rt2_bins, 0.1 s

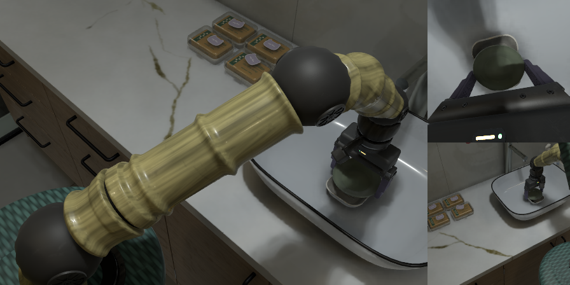R 627 -161 57, -1 0 -100, 0 100 0, 102. Camera 2 -358 880, 45 46 -77, 70 -71 -1

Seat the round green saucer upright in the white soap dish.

0 128 128 126 128 128 128 42
